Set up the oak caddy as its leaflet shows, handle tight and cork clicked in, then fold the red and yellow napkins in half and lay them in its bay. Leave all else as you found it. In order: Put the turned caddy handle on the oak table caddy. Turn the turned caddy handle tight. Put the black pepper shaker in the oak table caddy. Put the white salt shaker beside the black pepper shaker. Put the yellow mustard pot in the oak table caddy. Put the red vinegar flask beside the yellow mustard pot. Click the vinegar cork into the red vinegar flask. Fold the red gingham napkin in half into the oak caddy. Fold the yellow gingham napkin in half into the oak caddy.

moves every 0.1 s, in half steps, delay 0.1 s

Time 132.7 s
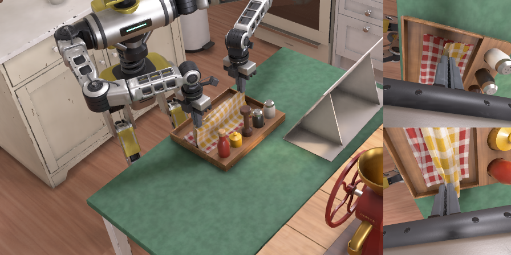C542 R466807597501600500573499432002e395753579 L505807639500600500573500432002e537737701

R469542529 L468542531
R470542527499500502500 L471542530
R472542523 L474542527
R474544523 L476544524
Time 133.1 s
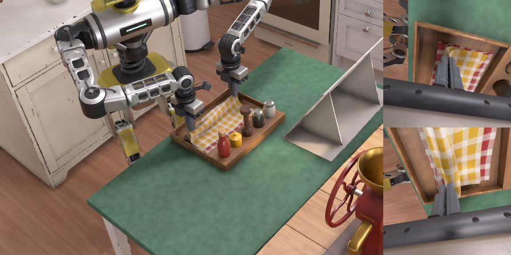C542 R459816603500600500573499432002e392758578 L498816645500600500573500432002e537740702

R476542519 L477542522
R480536517 L481536519
R488520510 L489522512
R495508502
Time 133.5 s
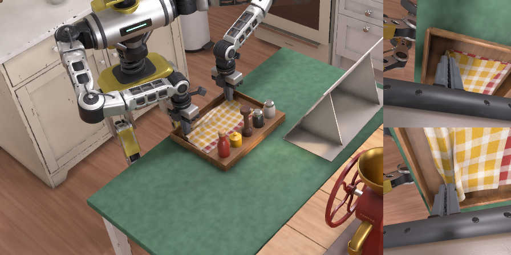C542 R455823607500600500573499432002e389762578 L494823648500600500573500432002e537743701

R498502499
hold
R501500498500500500510 L502500501500500500510
hold
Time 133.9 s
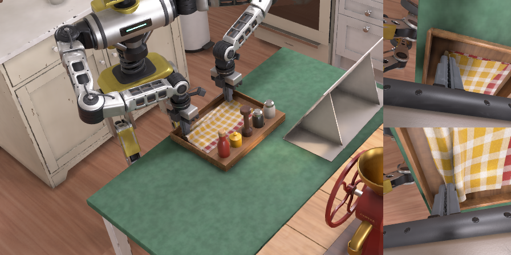C542 R455823607500600500573500432002e389762578 L494823649500600500573500432012e537743701

hold
hold
hold
hold
R499498502
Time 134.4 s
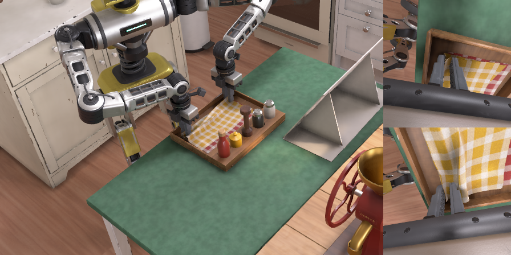C542 R455823607500600500573500431012e389762578 L494823649500600500573500432012e537743701

R493492505 L495494504
R487486511 L487484511
R486474513 L485472515
R487462511500500500540e497490496 L489462512500500500540e500482509
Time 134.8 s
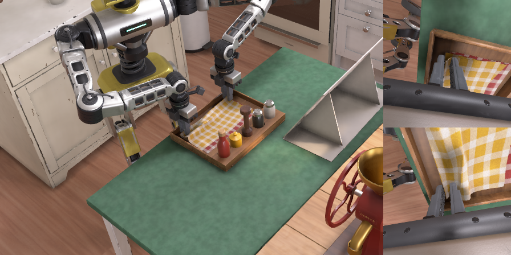C542 R453821609500600500573500432012e388760578 L492821650500600500573500431012e537743702

R496446498500500500540e498478495 L503446504500500500540
R506432480500500500540e504460493 L521432495500500500534
R514422465499500502516e502456492 L536426487
R519422456e503460495 L545424483
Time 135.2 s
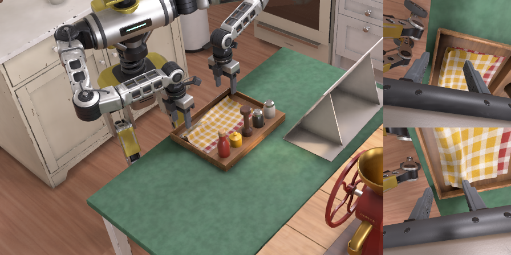C542 R453808606501600499573499431065e388753576 L495808650500600500573500432064e536738708

R523422453e506456497 L549422481
R523424453 L549424481
R518436462 L541436486
R512452473 L531452489
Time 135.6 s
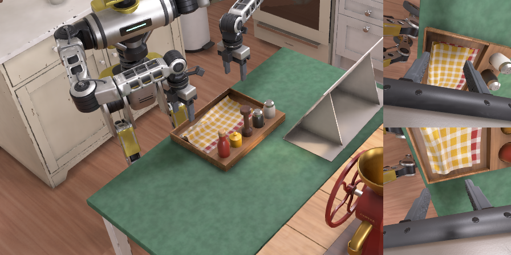C542 R458792597500600499573500431065e390744576 L505792646500600500573500432064e536735712

R507474483 L517474493
hold
R501500498
R500500500
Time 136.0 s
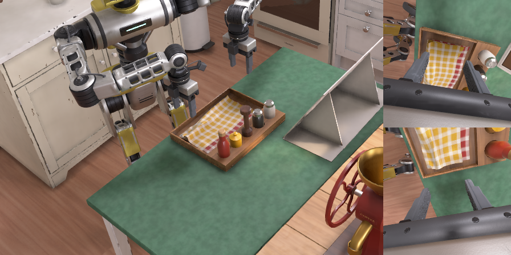C542 R459787594500600499573500432065e390743576 L508787645500600500573500431064e535734712

hold
hold
hold
hold
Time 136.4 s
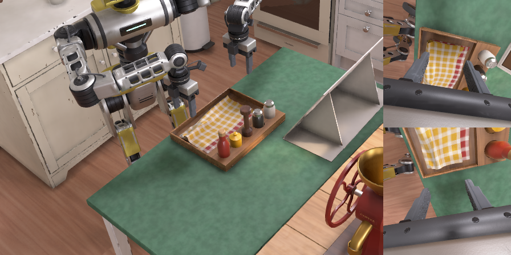C542 R459787594500600499573500432065e390743576 L508787645500600500573500431064e535734712

hold
hold
hold
hold
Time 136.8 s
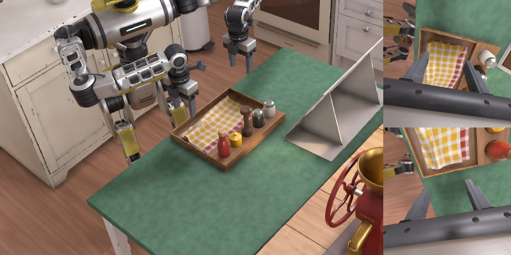C542 R459787594500600499573500432065e390743576 L508787645500600500573500431064e535734712

done
